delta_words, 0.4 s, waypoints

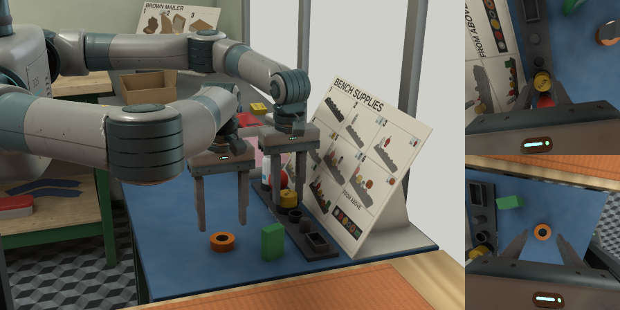R -30 595 1077, 0 100 0, -96 0 -28, 75. L 117 609 1213, 0 100 0, -96 0 -28, 43. Base. Camera 656, -1 38 92, 100 2 0

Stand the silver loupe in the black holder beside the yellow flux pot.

R right 0 tipaway 0 L right 4 up 78 away 21 ccw 15 open 21 B500500500
